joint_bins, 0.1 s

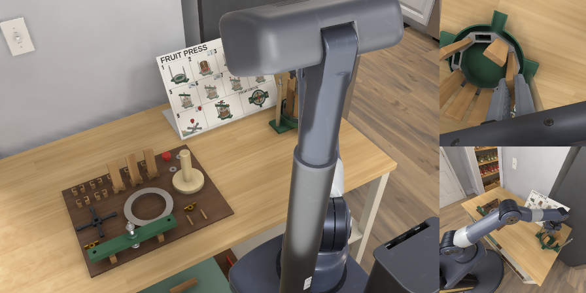R joints 34 65 34 0 80 -69, 599 -359 173, 0 -1 -100, -57 82 -1, 9. Torso joints 546. Base. Camera -340 419 1041, 65 -32 -68, -48 -88 -4

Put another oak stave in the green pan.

128 128 130 128 126 128 0 128 128 128 128
